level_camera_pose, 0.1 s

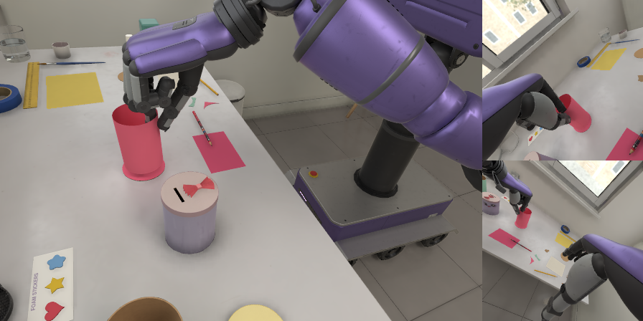R 51 192 1001, 0 100 0, -95 0 -32, 168, tips 26 -18 216, 37 182 218, 7 183 219, -22 184 213, -49 181 180. L -135 351 533, -19 98 -2, 98 19 5, 0, tips 26 -69 219, 28 -93 221, 11 -76 120, -17 -72 106, -38 -70 96. Camera 494, 7 64 76, 99 -10 0
R513548500500600500405500468168t500500500i500500500m500500500r500500500l500500500 L466588383481598498598519505000t500500500i500500500m500500500r500500500l500500500

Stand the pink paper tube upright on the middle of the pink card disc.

L466589383t500492498i501507498r499499500l501500500
